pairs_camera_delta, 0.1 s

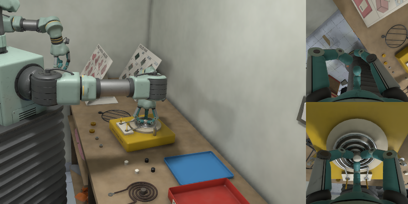R -37 99 1473, -8 91 40, -4 40 -91, 20, tips 0 -18 132, 16 9 132, -15 8 133. L -475 -182 1616, 5 80 59, 97 -19 17, 10, tips 0 -1 147, 16 -9 108, -17 -9 108. Base. Camera 756, 8 -91 -40

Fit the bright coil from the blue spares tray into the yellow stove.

R: position x=+0 y=-8 z=-5 grip=+10 thumb thumb_x=+0 thumb_y=-5 thumb_z=+0 index index_x=+5 index_y=+3 index_z=+0 middle middle_x=-5 middle_y=+3 middle_z=+0 | L: position x=+0 y=+0 z=+0 thumb thumb_x=+0 thumb_y=+0 thumb_z=+0 index index_x=+0 index_y=+0 index_z=+0 middle middle_x=+0 middle_y=+0 middle_z=+0 | base forward=+0 left=+0 turn_left=+0.0
